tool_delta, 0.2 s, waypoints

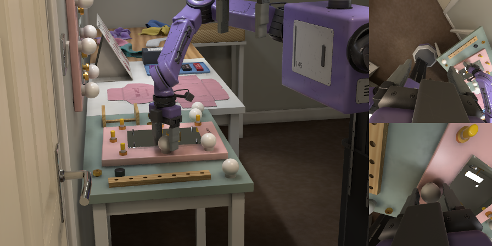R -68 608 1675, 0 100 1, -71 -1 71, 61. L 122 208 1298, 0 100 0, -73 0 68, 94. Base. Camera 662, -1 31 95, 100 2 0

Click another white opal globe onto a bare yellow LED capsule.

R500500487500500500500 L500500500 B500500500
